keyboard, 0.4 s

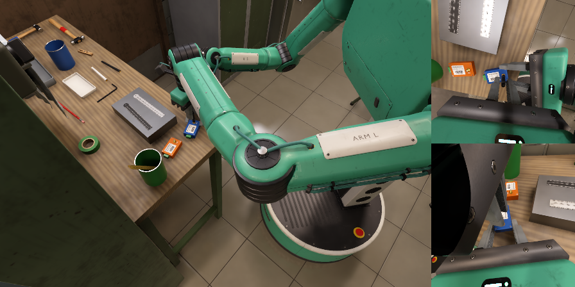R -86 703 559, -23 61 -75, -95 1 30, 39. L -90 655 552, -1 100 -1, 62 2 78, 16. Base. Camera 722, -2 83 55, 100 2 0

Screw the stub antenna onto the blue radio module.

R> x9 L> q50
